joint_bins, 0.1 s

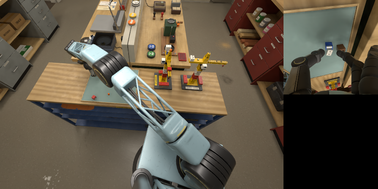R joints -62 72 0 42 -18 73 66, 553 750 897, 21 -24 -95, 98 7 20, 37, tips 0 -31 176, 30 122 160, 0 29 178, -30 122 159. Torso joints 564. Base. Camera 3 222 1698, 47 13 -87, 28 -96 0

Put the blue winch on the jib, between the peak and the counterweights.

128 129 128 129 127 126 127 61 128 128 128 128 128 128 128 128 128 128 128 128 128 128 128 128
